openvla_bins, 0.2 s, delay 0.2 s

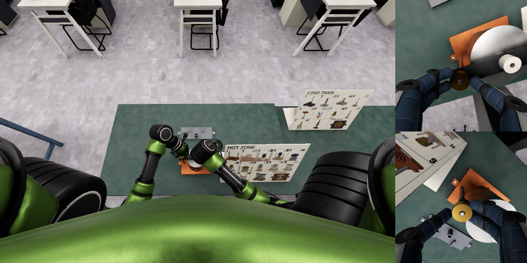R 72 125 795, 0 41 91, -74 61 -28, 26, tips 0 -22 145, 12 21 146, -12 21 146. L -83 127 793, -1 41 91, 91 39 -17, 26, tips 0 22 145, 12 -21 146, -12 -22 147. Base. Head 0 66. Camera 968, 0 -41 -91

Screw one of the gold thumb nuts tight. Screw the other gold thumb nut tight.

128 128 128 127 96 60 58 128 128 128 128 128 128 128 128 128 128 128 128 129 95 59 61 128 128 128 128 127 128 128 128 128 128 128 128 128 128
